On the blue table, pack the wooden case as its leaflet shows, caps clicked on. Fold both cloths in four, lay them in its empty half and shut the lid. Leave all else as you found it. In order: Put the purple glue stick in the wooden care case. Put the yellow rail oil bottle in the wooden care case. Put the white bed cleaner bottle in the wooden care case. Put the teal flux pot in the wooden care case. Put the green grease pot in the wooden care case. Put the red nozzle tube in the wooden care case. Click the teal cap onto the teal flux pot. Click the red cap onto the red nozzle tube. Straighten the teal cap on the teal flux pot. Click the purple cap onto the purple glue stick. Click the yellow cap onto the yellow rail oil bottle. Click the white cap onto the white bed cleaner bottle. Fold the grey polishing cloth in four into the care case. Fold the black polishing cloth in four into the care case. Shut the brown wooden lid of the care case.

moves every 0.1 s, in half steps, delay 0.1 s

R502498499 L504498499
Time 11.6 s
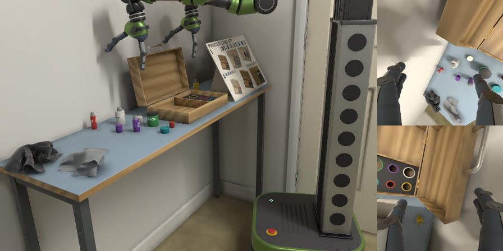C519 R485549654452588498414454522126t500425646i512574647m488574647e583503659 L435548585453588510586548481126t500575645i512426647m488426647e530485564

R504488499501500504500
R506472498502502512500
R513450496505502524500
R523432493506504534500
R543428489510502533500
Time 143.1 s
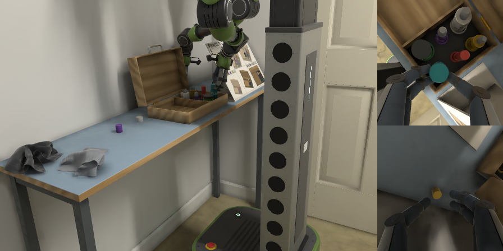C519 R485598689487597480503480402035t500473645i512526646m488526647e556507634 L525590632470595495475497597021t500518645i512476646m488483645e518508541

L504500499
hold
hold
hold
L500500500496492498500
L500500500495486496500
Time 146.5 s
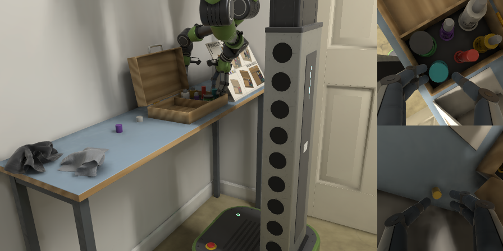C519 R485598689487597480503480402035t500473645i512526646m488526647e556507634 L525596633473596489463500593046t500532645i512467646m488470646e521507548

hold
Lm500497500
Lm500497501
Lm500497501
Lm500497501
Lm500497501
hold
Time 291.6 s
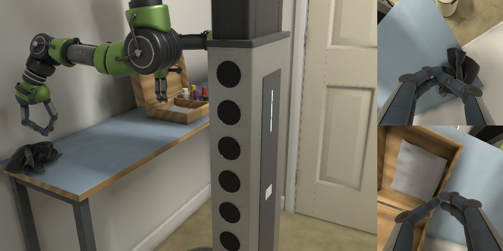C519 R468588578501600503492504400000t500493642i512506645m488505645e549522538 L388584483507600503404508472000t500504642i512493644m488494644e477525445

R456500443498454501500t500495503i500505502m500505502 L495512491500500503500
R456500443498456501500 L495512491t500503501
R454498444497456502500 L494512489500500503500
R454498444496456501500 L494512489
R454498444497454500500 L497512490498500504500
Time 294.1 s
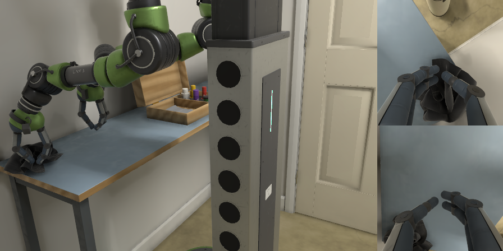C519 R412596527500600500598500481005t500488645i512510646m488510647e513525542 L382602476501600501404501471004t500511645i512490647m488490647e475525447

R492500493
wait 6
R501498502
hold
hold
hold
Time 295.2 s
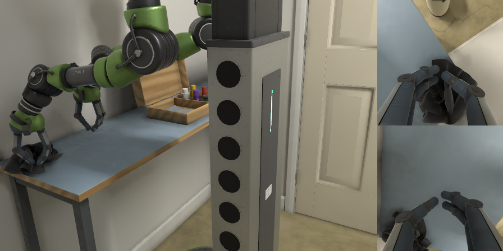C519 R410596526500600499599500485005t500488645i512510646m488510647e511525541 L382603476500600500404500472004t500511645i512490647m488490647e475525447

L506506498
L510512500
L512520499
L507522499
L504522499
L503518500
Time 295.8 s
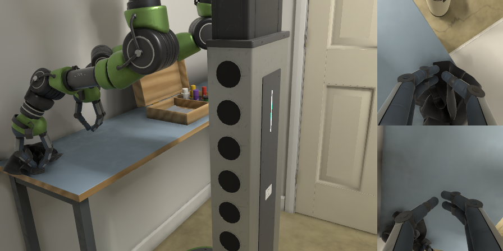C519 R410596526500600499599500485005t500488645i512510646m488510647e511525541 L383606476500600500404500472004t500511645i512490647m488490647e475525447

L503514500
L503510500
hold
hold
hold
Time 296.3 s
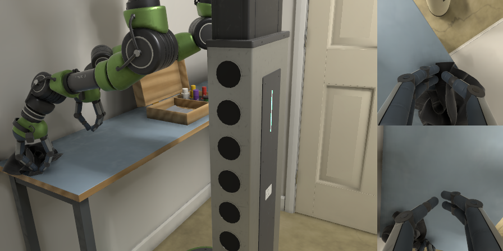C519 R410596526500600499599500485005t500488645i512510646m488510647e511525541 L383608476500600500404500472004t500511645i512490647m488490647e475525447

Lt500511500
hold
Lt500512500
Lt500514501
L502502499t500515501
Lt500515501
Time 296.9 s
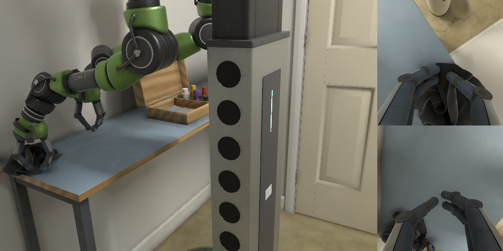C519 R410596526500600499599500485005t500488645i512510646m488510647e511525541 L383608476500600500404500472014t500523645i512491646m488490647e475525447

hold
Lt500506500
hold
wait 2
L500500500504500492500
L502498499505500484500
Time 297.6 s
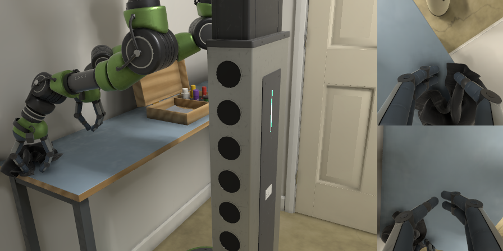C519 R410596526500600499599500485005t500488645i512510646m488510647e511525541 L383608476500600500404500472028t500536645i512490647m488490647e475525447

L507498499506500482500
L517500499
L530502499
L543504500
L553504499
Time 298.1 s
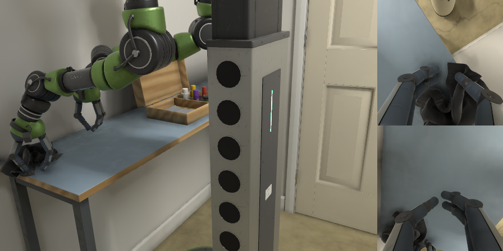C519 R410596526500600499599500485005t500488645i512510646m488510647e511525541 L384607476507600503404507472030t500538645i512490647m488490647e474525448

L556504500
L558504500
L558504500
L554504501
L548504500
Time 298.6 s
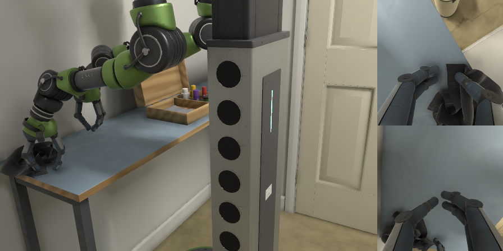C519 R410596526500600499599500485005t500488645i512510646m488510647e511525541 L393607476507600503404508472031t500538645i512490647m488490647e480524444

L538504501
L529504498
L522504498
hold
L509504498
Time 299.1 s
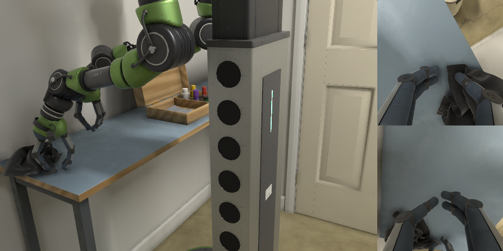C519 R410596526500600499599500485005t500488645i512510646m488510647e511525541 L400607476507600503404508472031t500538645i512490647m488490647e485523441

hold
hold
L504496499
L504490499
L504488499
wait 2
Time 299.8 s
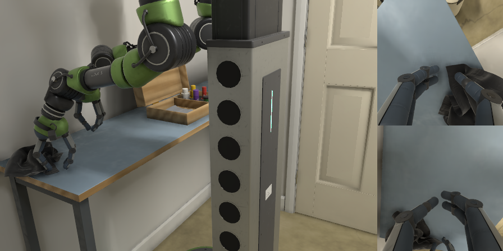C519 R410596526500600499599500485005t500488645i512510646m488510647e511525541 L400606476508600503404508472030t500537645i512490647m488490647e485523440

hold
hold
L496498498500496503500t500497500i500503500m500503500
L490498497496494505500t500495500i500505500m500505500
L485498494496490508500i500505500m500505500
L484498495496490508500t500495500i500504500m500504500
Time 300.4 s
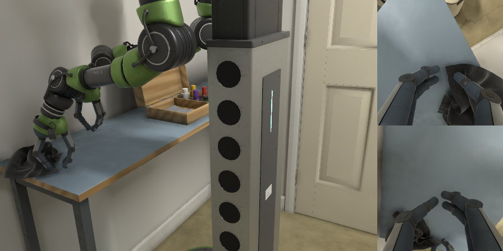C519 R410596526500600499599500485005t500488645i512510646m488510647e511525541 L400606476507600503405508470025t500535645i512492647m488492647e485523441

L482498494497490510500t500495500
L484498495497490510500t500495500
L482500494497490510500t500495500
L484500495496488508500t500495500i500503500m500503500
L482500494496488508500t500495500i500504500m500504500
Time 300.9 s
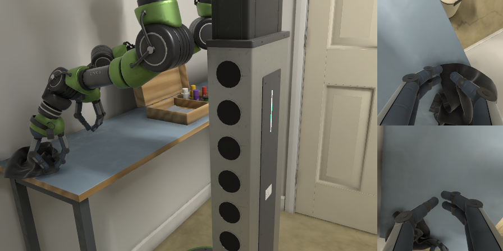C519 R410596526500600499599500485005t500488645i512510646m488510647e511525541 L396606475501600501407502464014t500528645i512496647m488496647e484523441

L485500494496490508500t500495500
L489504496t500495500
L495510496498496504500t500495500
L499514498t500495500
L500514500t500495500
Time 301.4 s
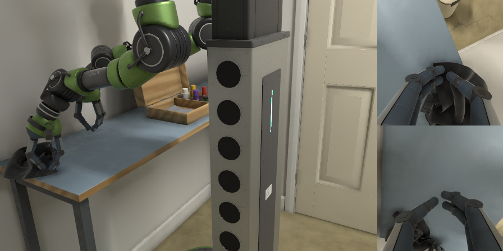C519 R410596526500600499599500485005t500488645i512510646m488510647e511525541 L393606474497600499409497459003t500520645i512500647m488500647e482523442

Lt500495500
Lt500495500
Lt500495500
Lt500495500
Lt500495500
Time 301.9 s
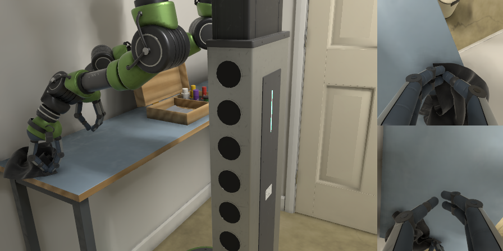C519 R410596526500600499599500485005t500488645i512510646m488510647e511525541 L393608474497600499409496458000t500512646i512501646m488500646e481524442

Lt500495500
L504504499t500502500i500493500m500493500
Lt500509499
Lt500510500
Lt500513501i500497500m500497500
Lt500514501m500498500
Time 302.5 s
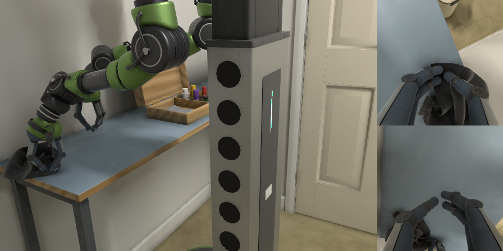C519 R410596526500600499599500485005t500488645i512510646m488510647e511525541 L392608474497600499409496458004t500517645i512496645m488496645e481524442

Lt500515501
Lt500515500
Lt500515500
Lt500513500
hold
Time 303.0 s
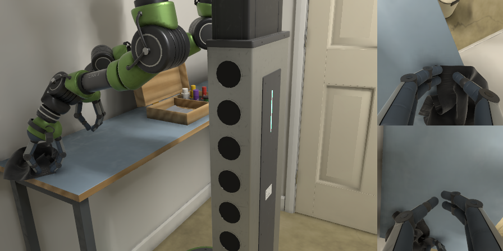C519 R410596526500600499599500485005t500488645i512510646m488510647e511525541 L393608474497600499409496458023t500536646i512496645m488495645e481524442

hold
hold
hold
L502500499502500496500
L502500499504500492500
hold
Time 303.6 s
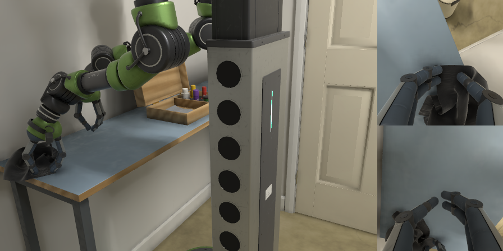C519 R410596526500600499599500485005t500488645i512510646m488510647e511525541 L393608474497600499409497458029t500542646i512496645m488495645e481524442

hold
hold
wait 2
Lt500495500i500503501m500502501
hold
Li500503501m500503501
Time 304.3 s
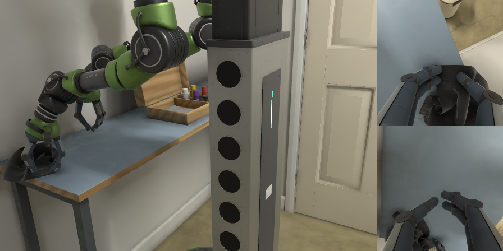C519 R410596526500600499599500485005t500488645i512510646m488510647e511525541 L392608474500600500409500458028t500540646i512496646m488495646e481524443

Lt500495500i500504501m500504501
Lt500495500i500503500
Lt500495500
Lt500495500m500501500
Lt500495500
Lt500495500
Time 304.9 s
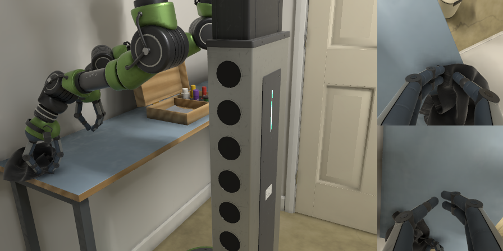C519 R410596526500600499599500485005t500488645i512510646m488510647e511525541 L393608474500600500409500458015t500532646i512500646m488500646e481524443

Lt500495500
Lt500495500
Lt500495500
Lt500495500
Lt500495500
Lt500495500
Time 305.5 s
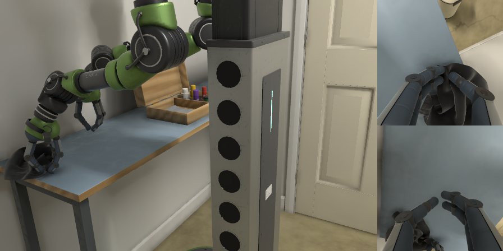C519 R410596526500600499599500485005t500488645i512510646m488510647e511525541 L392608474500600500409500458007t500525645i512500646m488500646e481524443

Lt500495500
Lt500495500
Lt500495500
Lt500495500
Lt500495500
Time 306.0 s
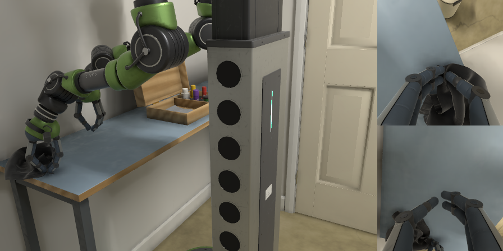C519 R410596526500600499599500485005t500488645i512510646m488510647e511525541 L392608474500600500409500458001t500518645i512500646m488500646e481524443

Lt500495500
Lt500495500
Lt500495500
Lt500493497i500506498m500505498
Lt500485493i500512494m500512494
Lt500479489i500517491m500517491
hold
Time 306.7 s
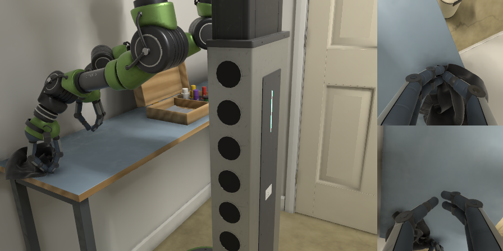C519 R410596526500600499599500485005t500488645i512510646m488510647e511525541 L392608474500600500409500458000t500512645i512500647m488500646e481524443

hold
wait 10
R494498492500498500500 L503496498503500498500
R485498484500496500500 L505490496506500495500
R472500471500494500500 L504480495509500493500
R463500463500492500500 L505474494513500490500
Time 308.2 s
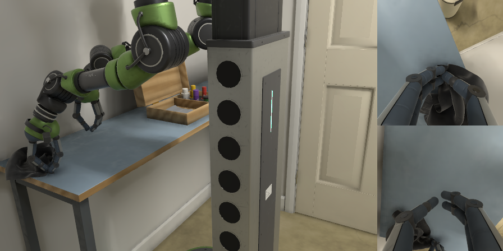C519 R409596525500600499599500486005t500488645i512510646m488510647e510525541 L393607474502600502409502458000t500512645i512501646m488501646e481524443

R460502458500492500500 L504470492516502488500
R454502454500492500500 L505474491517502486500
R454502454500492500500 L505476491519504485500
R454504454500492500500 L505478491519504485500
R456504453 L505480491516504485500
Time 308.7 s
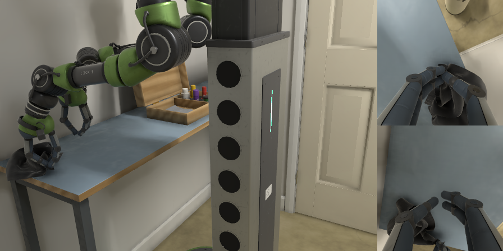C519 R400596517501600500600499491005t500488645i512510646m488510647e500522538 L394603472510599512409514460000t500512645i512501646m488501646e483523445

R458506452500494503500 L505480491516504485500
R459510454500494503500 L505484494514502489500
R462516454500492500500 L505486494513502490500
R465520459500494500500
R472522464 L505494496
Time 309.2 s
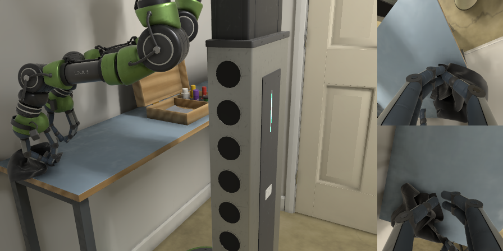C519 R392599508500600500600500496005t500488645i512510646m488510647e489518533 L394600471519596522410526464000t500512645i512501646m488501646e483524448

R481518472498496501500 L504496499503500498500
R488514479
R493508488
hold
hold
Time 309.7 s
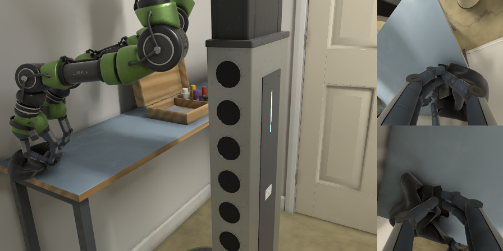C519 R388602503500600499600500498005t500488645i512510646m488510647e482514530 L395599471520595524411528464000t500512645i512501646m488501646e483524449

hold
hold
R501504502500496503500t500504500i500496500m500496500
R498510501501494504500t500505500i500495500m500495500
R500514503502494506500t500505500i500495500m500495500
R498512501501496504500t500505500i500495500m500495500
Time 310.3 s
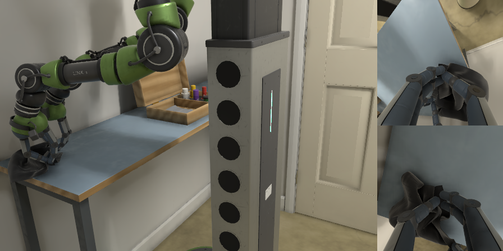C519 R388603503499600499600501500000t500492645i512507647m488507647e481514529 L395599471520595524411528464000t500512645i512501646m488501646e483524449

R500508500t500505500i500495500m500495500
Rt500505500i500495500m500495500
Rt500504498i500496498m500496498
Rt500509496i500493497m500492497
Rt500513493i500490495m500489495
Ri500490496
hold
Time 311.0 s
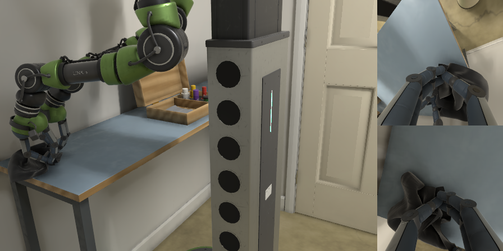C519 R387605503498600500600502501000t500497645i512502647m488502647e481514529 L395599471520595524411528464000t500512645i512501646m488501646e483524449

hold
R503506500
R503514500
R503518500
R503520500
R501514502
R503510500
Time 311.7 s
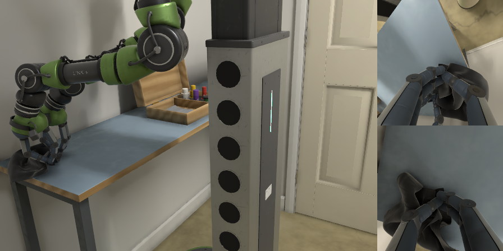C519 R387607503498600500600502501000t500497645i512502647m488502647e479513529 L395599471520595524411528464000t500512645i512501646m488501646e483524449

R508506504
R518506506
R527506509i500491496
R535506513
R541504514
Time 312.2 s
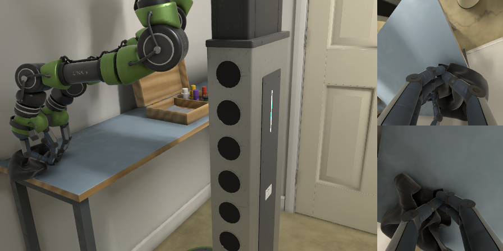C519 R389608503497600500600503501000t500496645i512501646m488501646e480513529 L395599471520595524411528464000t500512645i512501646m488501646e482524449

R545504516
R538504513
R531504511
hold
R514504505
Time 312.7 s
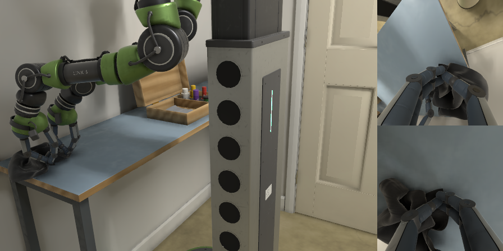C519 R395608505497600499600503501000t500496645i512501646m488501646e488518532 L395599471520595524411528464000t500512645i512501646m488501646e482524449

hold
hold
hold
hold
hold
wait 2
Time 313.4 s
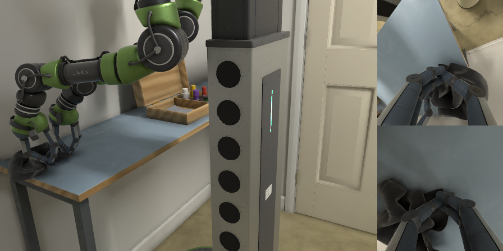C519 R395608505497600500600503501000t500496645i512501646m488501646e489518532 L395599471520595524411528464000t500512645i512501646m488501646e482524449

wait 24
R506506501
hold
hold
hold
Rt500500498i500503500m500504500
Rt500496499
Rt500496499i500504500
Rt500496499i500504500m500504500
Rt500495500
Rt500494501
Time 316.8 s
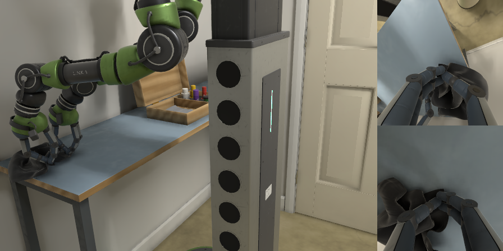C519 R395608505497600500600503501000t500493643i512502645m488503645e489518532 L395599471520595524411528464000t500512645i512501646m488501646e482524449

Rt500493501
Rt500492502
Rt500492502i500503501
R504502502t500492501
Rt500491502
Rt500490502
Rt500489503
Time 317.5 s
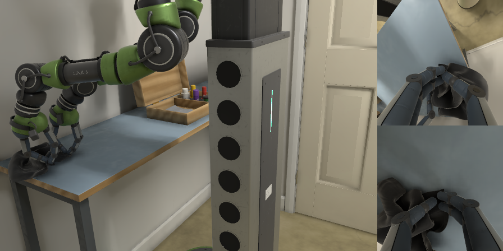C519 R396608505497600500600503501002t500484644i512503644m488503644e489518532 L395599471520595524411528464000t500512645i512501646m488501646e482524449

Rt500488503
Rt500488503
Rt500489502
Rt500489501
hold
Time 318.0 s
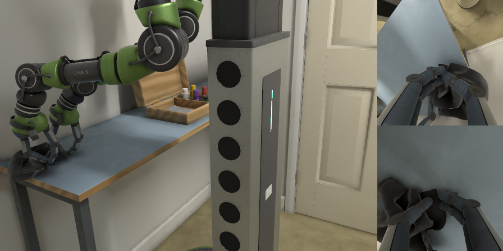C519 R396608505497600500600503501013t500476646i512506645m488505645e490518532 L395599471520595524411528464000t500512645i512501646m488501646e482524449

Rt500491500
Rt500491500
Rt500491500
Rt500490500
Rt500490500
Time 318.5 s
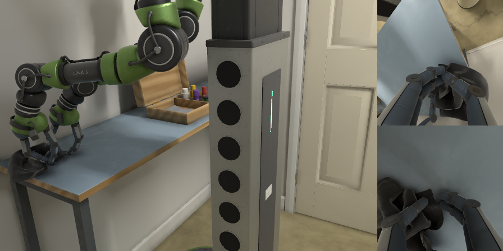C519 R396608506497600500600503501022t500466646i512506645m488506645e490518532 L395599471520595524411528464000t500512645i512501646m488501646e482524449

Rt500490500
Ri500501500
Rt500501500i500502501
Rt500505500m500501501
Rm500502501
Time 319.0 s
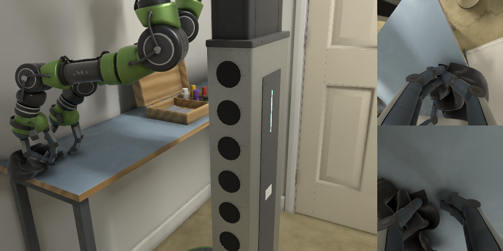C519 R396608506497600500600503501032t500456646i512506645m488506645e489518532 L395599471520595524411528464000t500512645i512501646m488501646e482524449

hold
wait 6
R503502500501500492500
R501500502501500484500
R508500501499500483500
R520500502t500501500i500499500m500499500
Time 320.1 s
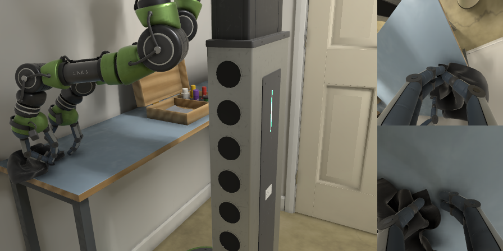C519 R395608505500600500600500501029t500461645i512507646m488507646e488517532 L395599471520595524411528464000t500512645i512501646m488501646e482524449

R530502502t500502500
R540504502t500504500
R544504501t500506500
R547504502t500506500
R544504501t500506500
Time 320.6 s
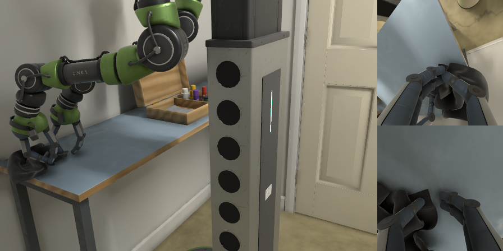C519 R399608506504600499600496501028t500461645i512506646m488506646e490519533 L395599471520595524411528464000t500512645i512501646m488501646e483524449

R537504502t500503501
R527504502t500500501
Rt500497501
R514500502t500496500
R508494501t500496499
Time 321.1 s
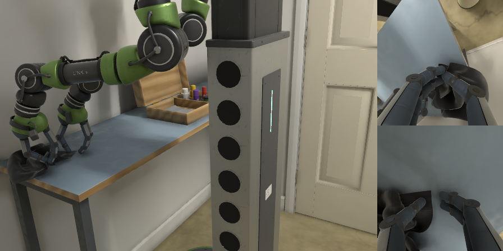C519 R404607506504600499600496501027t500462646i512506646m488506646e496521534 L395599471520595524411528464000t500512645i512501646m488501646e482524449

R501490502501500502500t500497498
R492486499501500504500t500499498
R490488500501500507500t500502500
hold
hold
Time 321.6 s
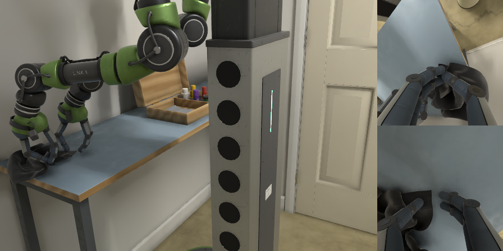C519 R404606506503600500600497501030t500459644i512506646m488506646e497521534 L395599471520595524411528464000t500512645i512501646m488501646e482524449

hold
hold
R497500500t500508500i500515501m500514501
R492500499t500512500
R483500501t500512500
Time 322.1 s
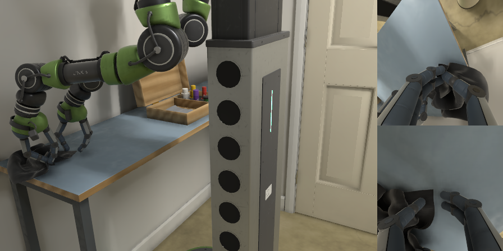C519 R403606506502600500600498501031t500464645i512512646m488512646e497521534 L395599471520595524411528464000t500512645i512501646m488501646e483524449

R477500500500502500500t500512500i500505500
R473498501t500500499i500499499m500500499
R470498501501504502500t500502500i500501500m500501500
R470498501t500502500i500499500m500499500
R469500499500504503500t500508499i500496499m500497499
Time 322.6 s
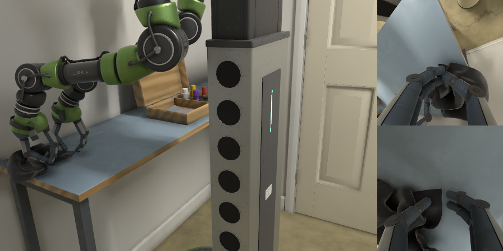C519 R398606506502600500600498500028t500474645i512520646m488519646e492519533 L395599471520595524411528464000t500512645i512501646m488501646e482524449

R472500499t500510497i500493498m500493498
R473502498t500500501i500499500m500499500
R482508499t500498501i500504501m500504501
R487512500
R496514501
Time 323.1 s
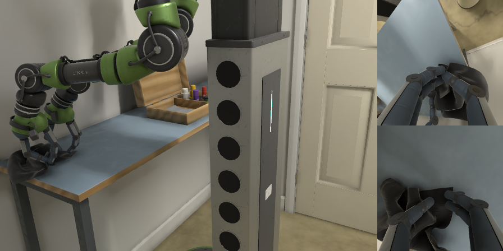C519 R393607505501600500600499498022t500479645i512518646m488518646e486516531 L395599471520595524411528464000t500512645i512501646m488501646e483524449

R498510501
hold
R503506500
hold
hold
